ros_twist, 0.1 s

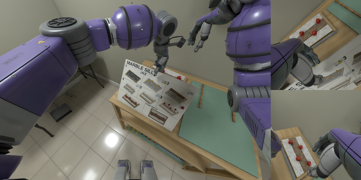R 500 -249 392, 0 0 -100, 100 0 0, 42, tips 15 18 124, 24 76 126, 6 76 125, -10 40 66. L 469 -109 257, -34 25 -91, -74 53 42, 31, tips 15 -24 124, 23 -69 126, 7 -69 125, -10 -40 65. Base. Head 1 53. Camera 94 2 595, 61 1 -80, 2 -100 0

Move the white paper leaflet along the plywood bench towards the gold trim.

right_twist: {linear: {x: 0.000, y: 0.000, z: 0.000}, angular: {x: 0.00, y: 0.00, z: 0.00}}
right_gripper: {position: 0.042}
right_thumb: {thumb_x: 0.000, thumb_y: 0.000, thumb_z: 0.000}
right_index: {index_x: 0.000, index_y: 0.000, index_z: 0.000}
right_middle: {middle_x: 0.000, middle_y: 0.000, middle_z: 0.000}
right_ring: {ring_x: 0.000, ring_y: 0.000, ring_z: 0.000}
left_twist: {linear: {x: 0.041, y: -0.022, z: 0.092}, angular: {x: 0.00, y: 0.00, z: 0.00}}
left_gripper: {position: 0.031}
left_thumb: {thumb_x: 0.000, thumb_y: 0.000, thumb_z: 0.000}
left_index: {index_x: 0.000, index_y: 0.000, index_z: 0.000}
left_middle: {middle_x: 0.000, middle_y: 0.000, middle_z: 0.000}
left_ring: {ring_x: 0.000, ring_y: 0.000, ring_z: 0.000}
cmd_vel: {linear: {x: 0.000, y: 0.000}, angular: {z: 0.00}}
head: {pan: 0.00, tilt: 0.00}
